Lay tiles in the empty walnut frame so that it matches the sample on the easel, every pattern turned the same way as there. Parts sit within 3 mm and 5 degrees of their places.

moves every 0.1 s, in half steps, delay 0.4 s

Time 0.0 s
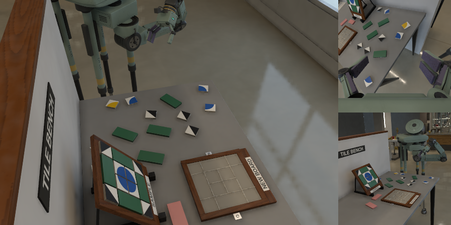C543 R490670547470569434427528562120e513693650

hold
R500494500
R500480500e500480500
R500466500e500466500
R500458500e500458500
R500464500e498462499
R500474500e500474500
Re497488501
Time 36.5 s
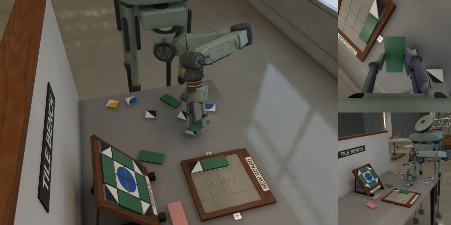C543 R534700441513592462419532549048e584653533

R500500430493468514500
R496502428500468517500
R494502428508472518500
R493504430517476517500
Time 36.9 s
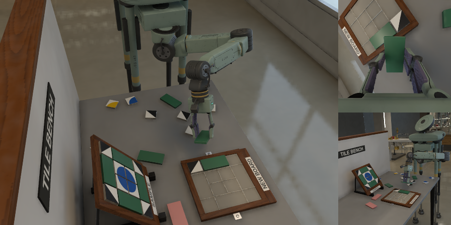C543 R537700425513591460406524525048e581655522

R491504429522478514500
R489506430523480513500
R489506430526480511500e423496407
R491508431526480509500e410498406
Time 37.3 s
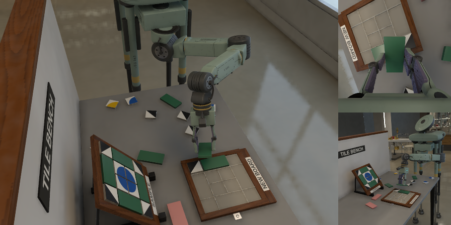C543 R537701410509594467401511503048e574656505

R489508435523478508500
R491512448516480504500
R493514461512484502500
R497518480506490500500
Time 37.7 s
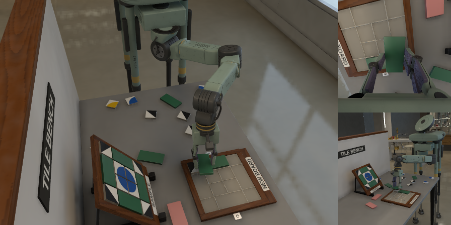C543 R535702394503599488401501488048e557656484

R498520493
R501512498498500499500
R500504500
R500502500
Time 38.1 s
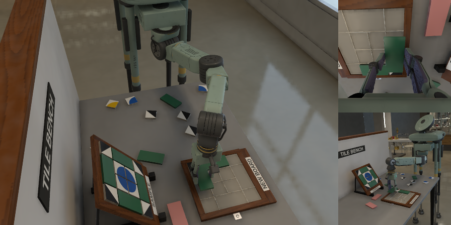C543 R534705384500600501403500474048e541659472

hold
hold
hold
R500510500
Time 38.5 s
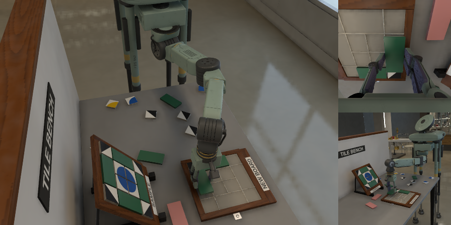C543 R534708383500600500404500474048e542660472

R502520501
R504524501
R502520501
R498514499
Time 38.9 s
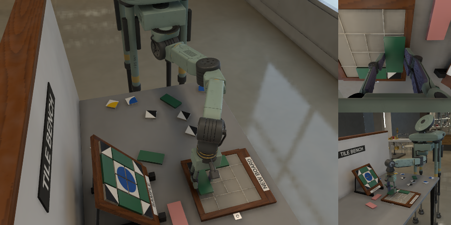C543 R534709383500600500403500474048e542660472

R496508499
hold
hold
R497504497
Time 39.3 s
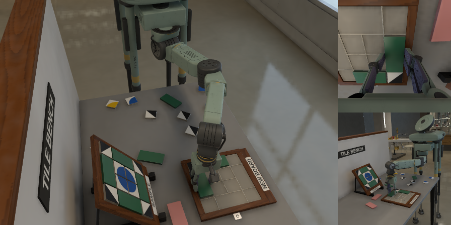C543 R534713383500600500404500474048e543662472

R498506495500500500510
R499504497500500500507
hold
hold
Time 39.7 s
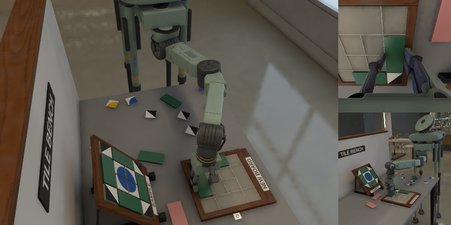C543 R534714383500600500403500474048e542662472

hold
hold
R500488500
R499476504498500499508
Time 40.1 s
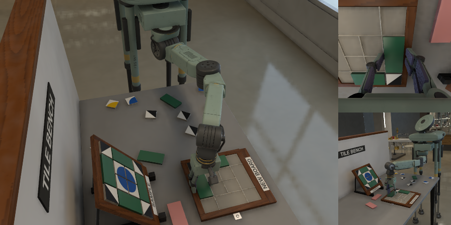C543 R533714383500600500403500474055e542663472

R488468515492496497500
R477464528488490498500
R465466545482492498500
R454474558475494498500
R447480566471496498500
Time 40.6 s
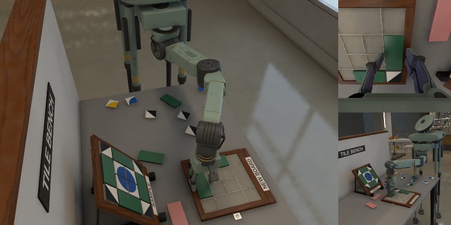C543 R532710384501600498404500473062e545660474

R436482573468498499500
R429484574470496502500
R424488575470492506500
R420490569477486511500
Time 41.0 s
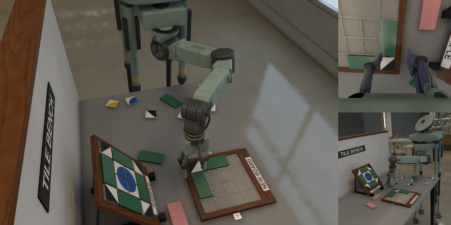C543 R523704396504598480405497468063e561654488

R416492561488478517500e506500508
R412494551496474522500e493502489
R410498544502474524500
R406498538505472523500
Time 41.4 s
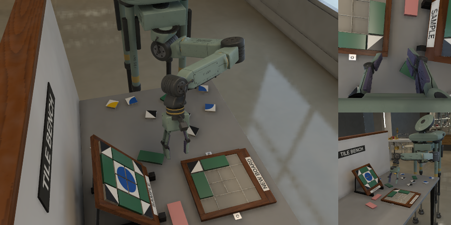C543 R507701412503591459408487463063e569650500

R404500531509474522500
R398500525517478519500
R394502517526486511500
R395504509530494504500
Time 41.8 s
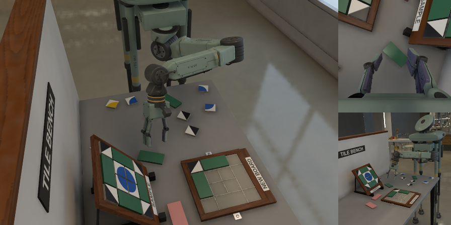C543 R487700422497590458421472446063e565649496

R394508505532496499500
R396510501531496496500
R394512498530496494500
R410516497525492494500
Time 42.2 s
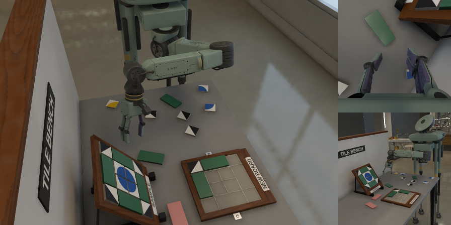C543 R464700426493596473431476432063e549648481

R430520498517488495500
R458522498510490497500
R484522498
R496518499
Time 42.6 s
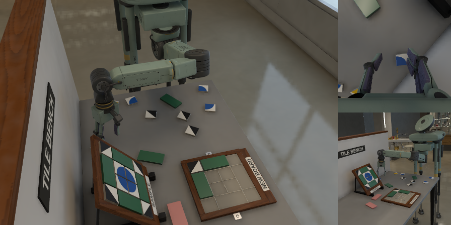C543 R442703426498600496433496426063e524649468

R503510499
R503504499
hold
hold
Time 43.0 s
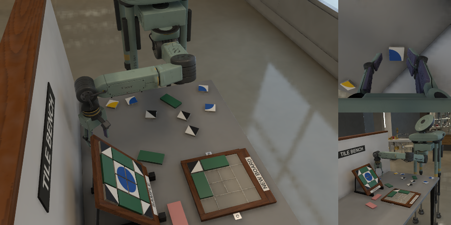C543 R436708426500600500437500423063e517651465

hold
R494518498500500500494
R491536497
R492538497
R496528499
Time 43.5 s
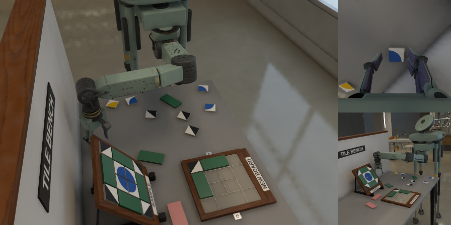C543 R436708426500600500437500423063e518651465

R500516500
R500508500500502500485
R500504500
R500502500
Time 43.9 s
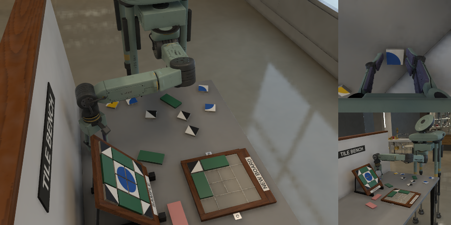C543 R435715425500600500437500423057e516655464

hold
hold
R500494500500500500493
R502484501498500499504
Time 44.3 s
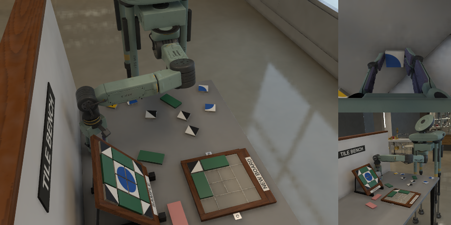C543 R435717425500600500436500423048e516655464

R510472508495508502500
R522466516490516505500e542490513
R539466527483522507500e570486525
R554472540478524507500
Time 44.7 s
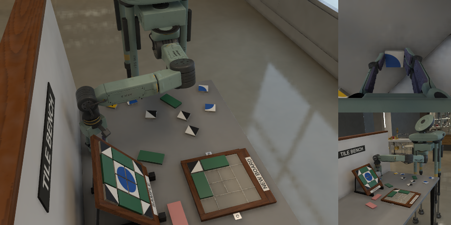C543 R435716425500600500436500423047e517654464

R560476545475524506500
R561480543475524506500
R563484544474524501500
R564488542475524498500
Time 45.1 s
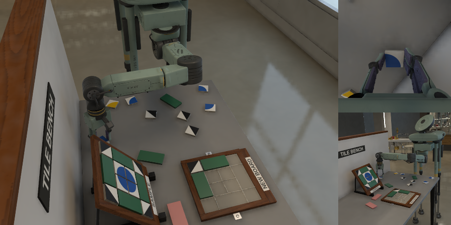C543 R441709430496599489427490433047e531651470

R564490540479526494500
R566490541482528491500
R567490539488530485500
R568492537494532481500
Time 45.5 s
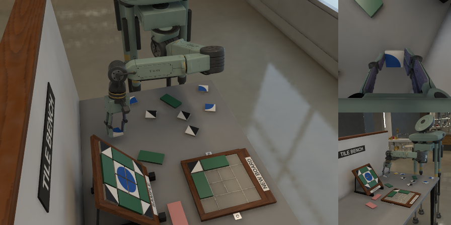C543 R455705440489595470416475451047e551647483

R568492535499530478500
R571492532499530478500
R572494526499530478500e541514557
R574494520500530477500
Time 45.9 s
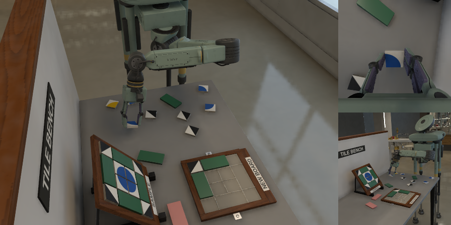C543 R470702449489591461406478475047e565647497

R576496512500530477500
R579496505500530477500
R576494495500528477500
R574496484502528477500
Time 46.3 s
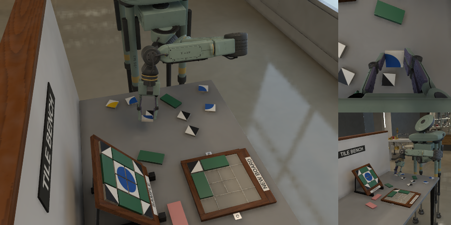C543 R485701456494592461400493498047e575650510

R570498472501530479500
R565498460501530479500
R562498452499530478500
R556500446501532479500
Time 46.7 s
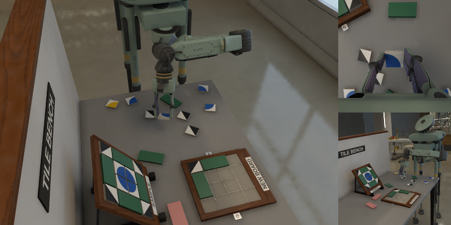C543 R503700456502592461403511521047e581653523

R551500440500532481500
R544500435500532481500
R541500432499534480500
R536500430500534483500
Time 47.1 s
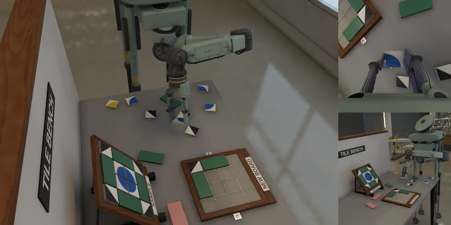C543 R517700446507592461413525543047e583655526

R534502429507532486500
R530502428514530490500
R529504425521528495500
R528504427527524497500
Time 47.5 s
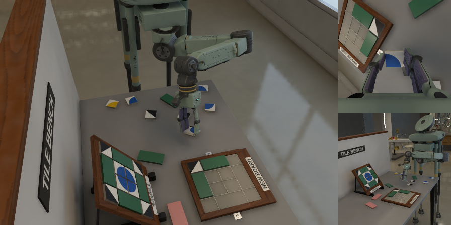C543 R527700432510591460431535563047e581656521

R526506427528522499500
R524506426529522502500
R524508426527522503500
R523510430525522502500
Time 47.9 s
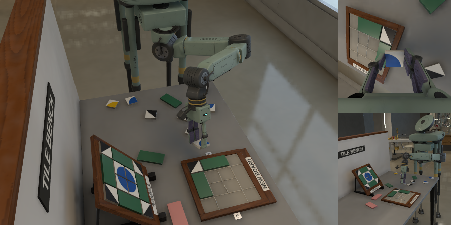C543 R534701416507595471449529581047e575656508

R518514445518520502500
R510516461510518501500
R506518479504510499500
R500518494
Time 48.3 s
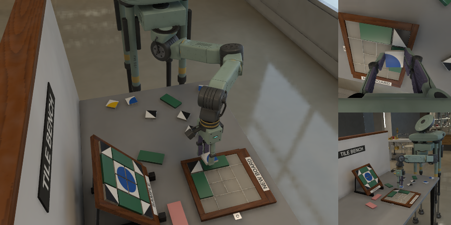C543 R540702400501600492464508593047e561657487

R500512500
R500506500
hold
hold
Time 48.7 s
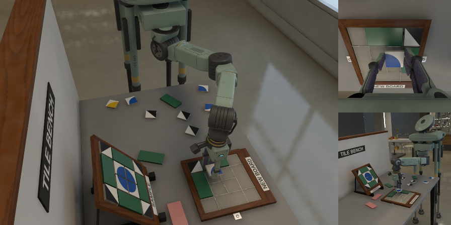C543 R542706392500600500474500597047e554659481

hold
R500510500
R500522500
R500522500
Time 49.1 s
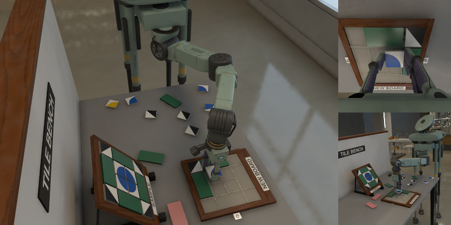C543 R542708392500600500474500596047e554660481

R500514500
R500508500
R500506500
R500504500
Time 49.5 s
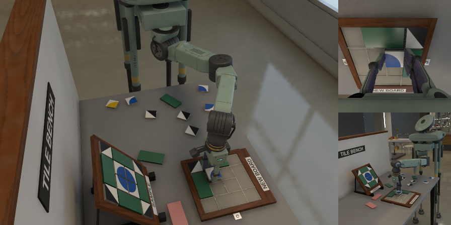C543 R542711392500600500474500596047e555662481

hold
hold
R500502500500500500510
R500502500500500500508
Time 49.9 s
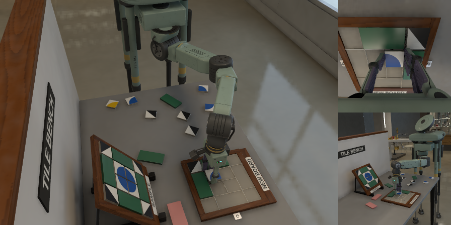C543 R542712392500600500474500596047e555662481

hold
R500500500
hold
hold
R500490500
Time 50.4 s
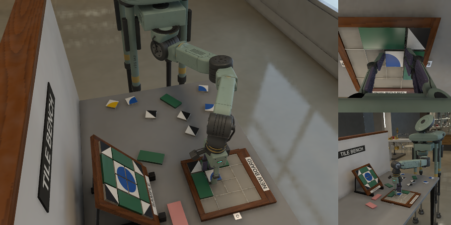C543 R542713392500600500473500596056e555662481

R497478501498500499508
R485468507494500498500
R469464515489500496500
R444464525480500495500
R424470534473500497500e543488545
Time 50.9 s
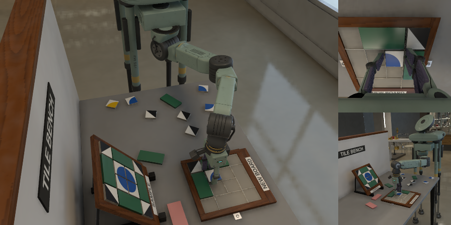C543 R542711392500600500474500596056e555661481

R414474539469500497500
R409480540468500499500
R409484540470502502500
R412486539473502503500
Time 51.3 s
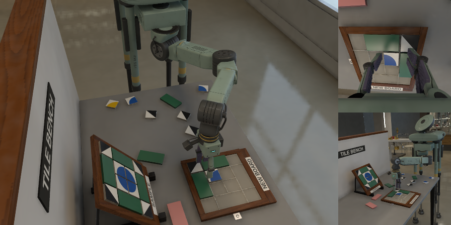C543 R533704397503599488474512596064e562657489

R412488539479502505500
R411490540485502507500
R424492534493502508500
R442494526500502506500
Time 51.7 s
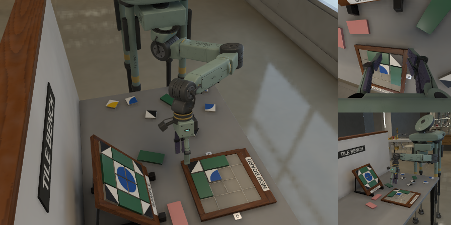C543 R513699406504593465474535590064e568654496

R464498517
R482500508501500503500
R492500504501500503500
hold
